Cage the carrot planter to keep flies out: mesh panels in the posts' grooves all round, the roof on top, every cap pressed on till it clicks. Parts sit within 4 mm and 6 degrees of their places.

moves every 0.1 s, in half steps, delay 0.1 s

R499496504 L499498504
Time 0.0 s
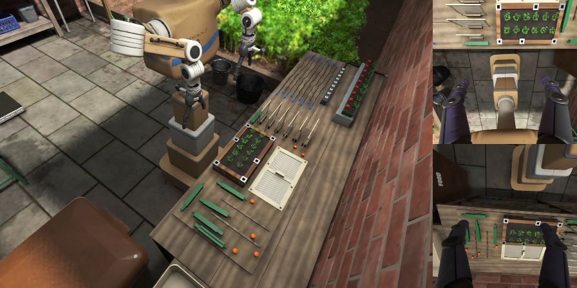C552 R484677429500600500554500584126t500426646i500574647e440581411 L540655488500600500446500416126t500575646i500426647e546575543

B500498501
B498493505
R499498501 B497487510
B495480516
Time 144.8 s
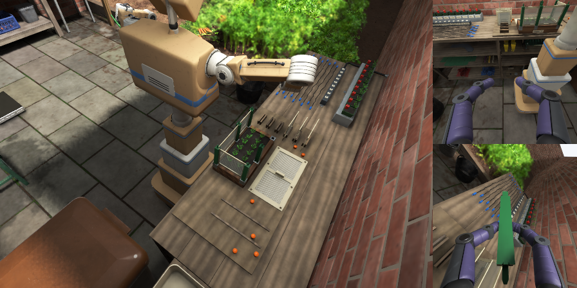C552 R619683509549550572573432497014t500485644i500515645e579608418 L442708613571551452444500417038t500528646i500473646e372642598

E333498
E337498
E348498
E368499
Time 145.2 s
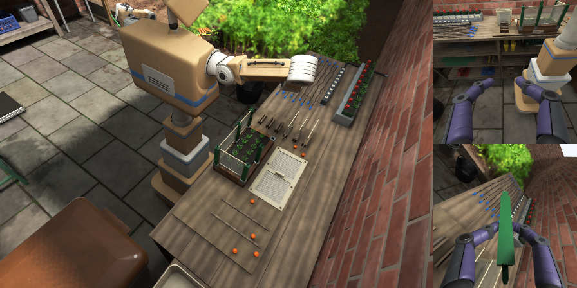C552 R619683509549550572573432497014t500485644i500515645e579608418 L442708613571551452444500417038t500528646i500473646e372642598

E394499
E425499
hold
hold
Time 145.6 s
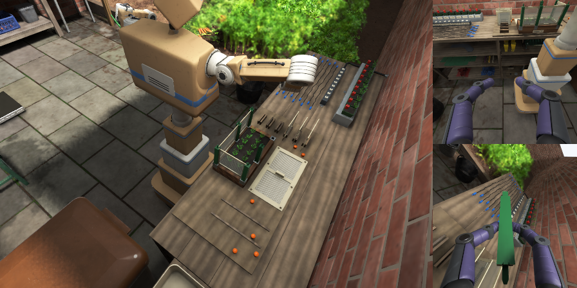C552 R619683509549550572573432497014t500485644i500515645e579608418 L442708613571551452444500417038t500528646i500473646e372642598

hold
hold
hold
hold
hold
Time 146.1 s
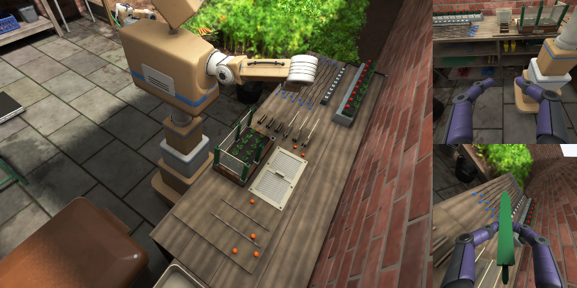C552 R619683509549550572573432497014t500485644i500515645e579608418 L442708613571551452444500417038t500528646i500473646e372642598

R497498495495496495500
R494498491488488490500
R493502483478478482500
R489504478470468473500
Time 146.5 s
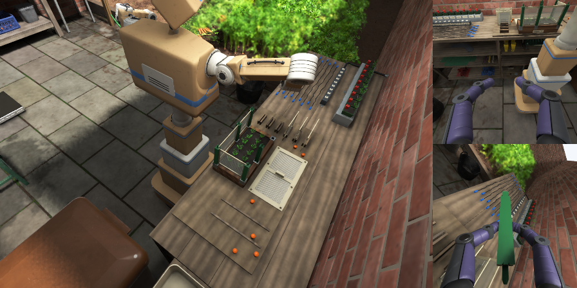C552 R618684507547553571568427509014t500485644i500515645e578605419 L442708613571551452444500417038t500528646i500473646e372642598

R487506474463458469500
R486506472459454467500t500534479i500450459
R488508470458450465500e490460522
R486508470460448465500e491464524
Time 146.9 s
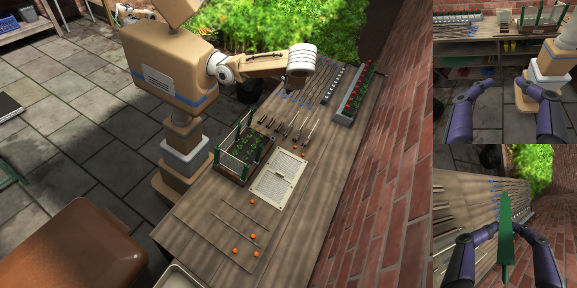C552 R616686501537563568539423549014t500485644i500515645e575597422 L442708613571551452444500417038t500528646i500473646e372642598

R486508470463446467500e490470522
R486508468463444469500e490472522
R486510468464442471500e493474526
R486510470468442472500e497478527
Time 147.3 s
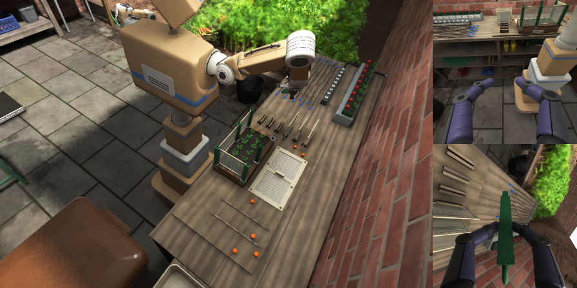C552 R613689495526573563496436576014t500485644i500515645e573591426 L442708613571551452444500417038t500528646i500473646e372642598

R486510468470440471500e498480529
R486510468470438473500
R486512468473438475500
R486512468475436476500e502494518
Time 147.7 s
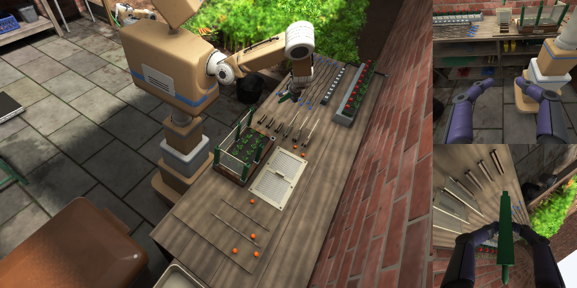C552 R609692489515582555450458576014t500485644i500515645e572587431 L442708613571551452444500417038t500528646i500473646e372642598

R485514466478436480500e504500511
R485514466478434482500e508500519
R485516466480430484500e509504516
R483516467485430485500e511508512
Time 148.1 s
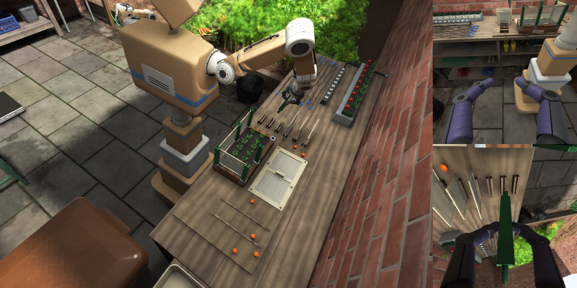C552 R606696482501589546415477547014t500485644i500515645e573587434 L442708613571551452444500417038t500528646i500473646e372642598

R485518464487430488500
R485518464490428490500
R485520464494428491500
R483522465499428494500
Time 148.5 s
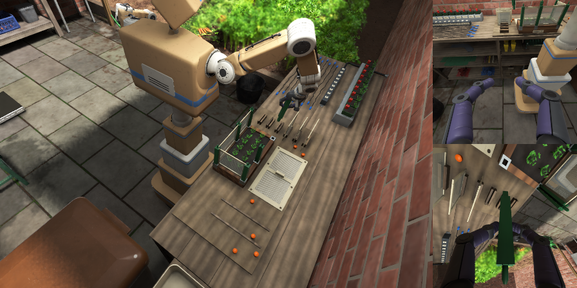C552 R603700475487592536401486499014t500485644i500515645e576589438 L442708613571551452444500417038t500528646i500473646e372642598

R482524463503428495500
R482528461506430499500
R482532461510430500500
R484536460515430501500e531546524
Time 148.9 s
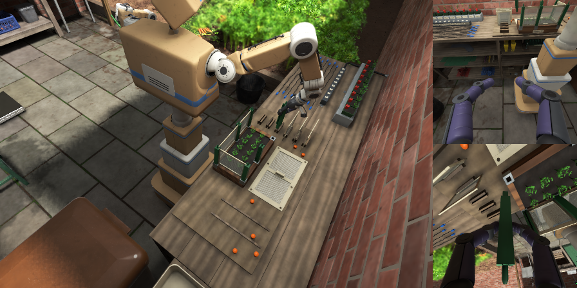C552 R599707467471591529415489449014t500485644i500515645e581595443 L442708613571551452444500417038t500528646i500473646e372642598

R484542462516434501500
R485548466519444502500
R489542478515464501500
R493532487508482500500
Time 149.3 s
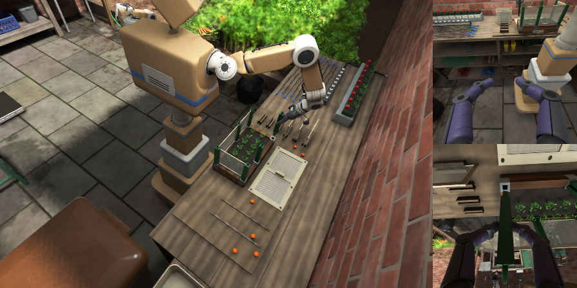C552 R596717460458587526442496419014t500485644i500515645e587607445 L442708613571551452444500417038t500528646i500473646e372642598

R495516495
hold
R498498498500500498500
hold
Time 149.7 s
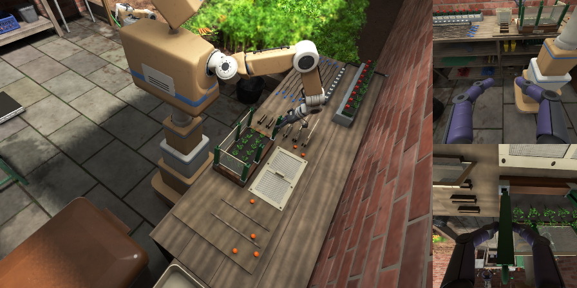C552 R596719459458587526444497417014t500485644i500515645e588609445 L442708613571551452444500417038t500528646i500473646e372642598

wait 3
R498496500
R498494502
hold
hold
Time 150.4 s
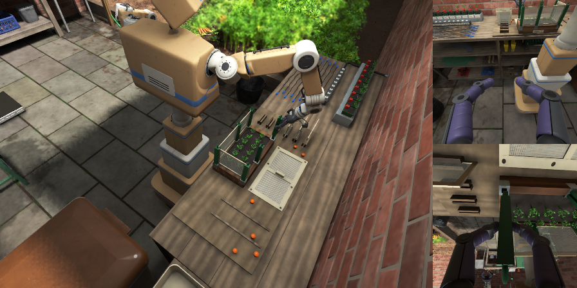C552 R596719460458587525444497417014t500485644i500515645e588609445 L442708613571551452444500417038t500528646i500473646e372642598

hold
R500498498502500500500
R500498498504500501500
R500500498
R500504498502500500500
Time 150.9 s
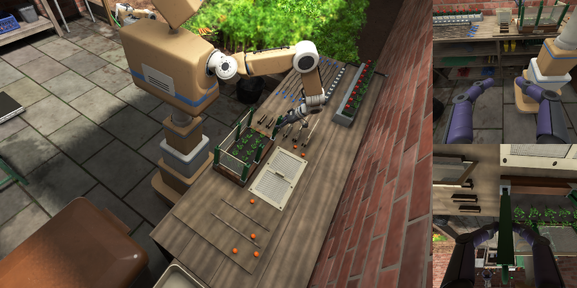C552 R596719460457586527444498417014t500485644i500515645e588610444 L442708613571551452444500417038t500528646i500473646e372642598

R498506498
R498508498
R498508500
R498506500
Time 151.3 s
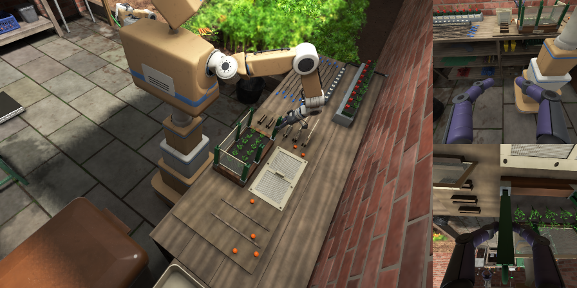C552 R596721460457586527444498417014t500485644i500515645e589611444 L442708613571551452444500417038t500528646i500473646e372642598

R498506498
R498508498
R498508498
R500508498
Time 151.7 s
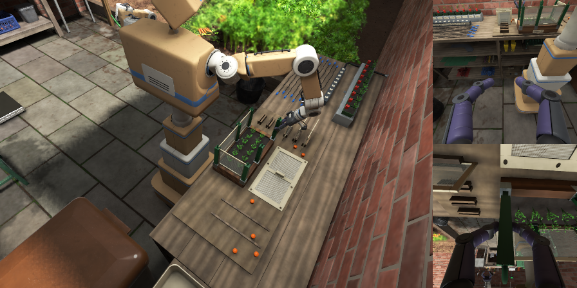C552 R596723460457586527444498417014t500485644i500515645e589613443 L442708613571551452444500417038t500528646i500473646e372642598

R500508498
R498508498
R498506498
R498506498
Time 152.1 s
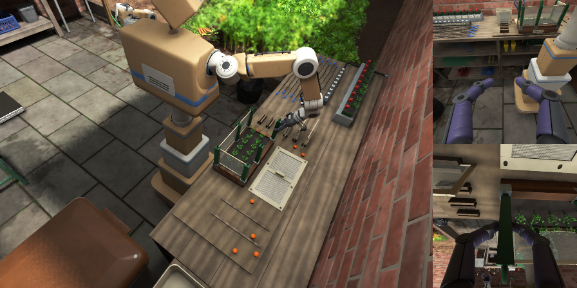C552 R596726460457586527444498417014t500485644i500515645e590615443 L442708613571551452444500417038t500528646i500473646e372642598

R498508498
R498508498
R498508498
R498506498
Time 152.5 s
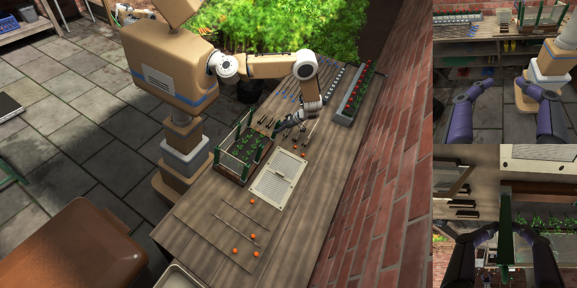C552 R596728460457586527444498417014t500485644i500515645e590617443 L442708613571551452444500417038t500528646i500473646e372642598

R498504498
hold
R498496498
hold
hold
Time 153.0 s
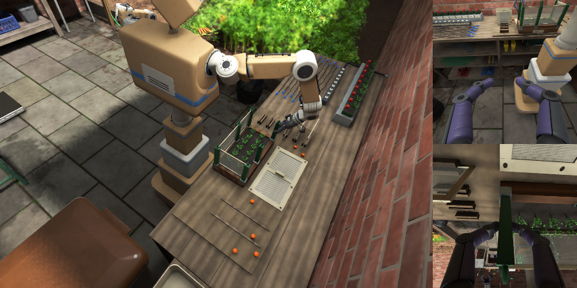C552 R596729460458586527444498417014t500485644i500515645e590618443 L442708613571551452444500417038t500528646i500473646e372642598

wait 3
R498498500t500525487i500460474
Rt500508497i500486495
Rt500499500i500501500
Rt500497500i500503500
Rt500495500i500506500
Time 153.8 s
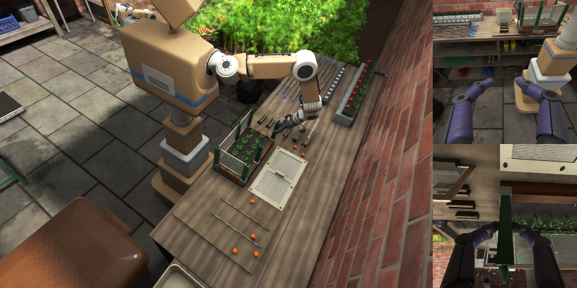C552 R596729460457586527444498417019t500482645i500518646e590618443 L442708613571551452444500417038t500528646i500473646e372642598

Rt500490501i500510500
Rt500491501i500510500
Rt500495501i500506501
R500494498
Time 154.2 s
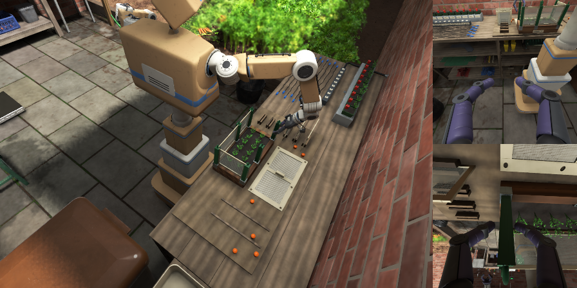C552 R596729460458586527444498417036t500473645i500526646e590618443 L442708613571551452444500417038t500528646i500473646e372642598

R505484495
R512470489
R520454486t500499500
R525442481t500504500i500495500
